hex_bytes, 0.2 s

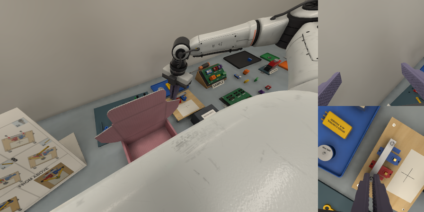R 78 444 382, 0 100 0, 77 0 -64, 7. L -425 -4 68, 11 28 95, 98 13 -15, 128. Base. Head -30 54. Camera 509, 0 81 58, 100 0 0

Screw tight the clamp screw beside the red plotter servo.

7F480680281280E978D38800800800800800800000800800800800800
